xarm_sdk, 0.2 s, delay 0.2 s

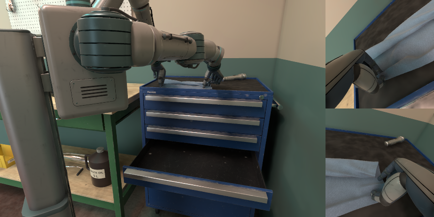R 679 219 402, -14 40 -91, 96 29 -2, 14, tips 16 23 122, 15 69 123, 6 36 87, -9 32 78, -18 32 70. L 481 384 400, -2 -2 -100, -69 -73 2, 0, tips 16 -40 117, 17 -55 120, 7 -35 83, -9 -31 75, -18 -31 66. Camera -15 -597 606, 43 85 -30, 89 -46 -2
right.set_servo_cartesian([679.5, 219.4, 402.4, -179.0, -24.9, 106.5])
right.set_gripper_position(129)
right.move_thumb(15.9, 23.4, 121.9)
right.move_index(15.0, 68.9, 122.9)
right.move_middle(6.0, 36.1, 87.1)
right.move_ring(-8.5, 31.5, 78.3)
right.move_little(-18.3, 32.0, 70.3)
left.set_servo_cartesian([481.0, 384.3, 400.0, 178.6, 0.2, -43.3])
left.set_gripper_position(0)
left.move_thumb(16.4, -40.3, 117.1)
left.move_index(17.0, -55.2, 119.8)
left.move_middle(6.7, -34.6, 82.7)
left.move_ring(-8.8, -30.9, 75.2)
left.move_little(-17.5, -31.5, 66.1)

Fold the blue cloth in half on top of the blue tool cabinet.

right.set_servo_cartesian([680.2, 220.6, 396.5, -178.1, -24.8, 106.2])
right.set_gripper_position(97)
right.move_thumb(15.1, 23.7, 122.0)
right.move_index(15.5, 64.0, 122.0)
right.move_middle(5.7, 36.2, 86.5)
right.move_ring(-8.5, 31.4, 77.7)
right.move_little(-17.4, 32.4, 69.9)
left.set_servo_cartesian([481.7, 384.3, 395.2, 178.2, 0.3, -43.4])
left.move_thumb(18.4, -56.0, 110.7)
left.move_index(19.8, -38.7, 113.5)
left.move_middle(6.7, -32.5, 76.4)
left.move_ring(-8.7, -29.3, 69.2)
left.move_little(-16.0, -30.2, 59.5)
